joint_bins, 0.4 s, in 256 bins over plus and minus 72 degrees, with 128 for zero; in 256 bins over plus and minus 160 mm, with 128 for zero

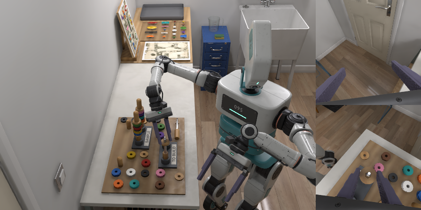R joints 113 71 -105 115 -65 67 -31, 434 -217 180, 16 48 -87, 95 -32 0, 46. L joints 98 48 -71 117 -116 92 64, 556 199 304, 72 0 -69, 0 -100 0, 128. Torso joints 365. Base. Camera 1204 662 1335, -50 -60 -62, -75 66 -4

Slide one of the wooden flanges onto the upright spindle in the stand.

119 129 121 130 120 115 125 71 128 128 128 128 128 128 128 255 128 128 128 128
